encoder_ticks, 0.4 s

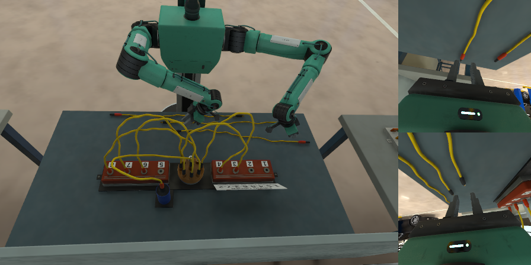R joints 108 -1 -117 100 106 -99 1, 468 -28 90, 2 -62 -79, 100 2 1, 28. L joints 111 65 -123 107 68 -99 -45, 532 521 94, -4 58 -81, -100 -7 -1, 28. Torso joints 574. Base. Camera 1135 -39 945, -58 8 -81, 4 100 7
3281,2041,712,3186,3250,923,2064,28,3305,2788,646,3265,2823,926,1538,28,574,0,0,2048

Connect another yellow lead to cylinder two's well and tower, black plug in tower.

3246,1958,671,3153,3219,898,2049,28,3260,2816,602,3282,2663,958,1501,28,575,0,0,2048
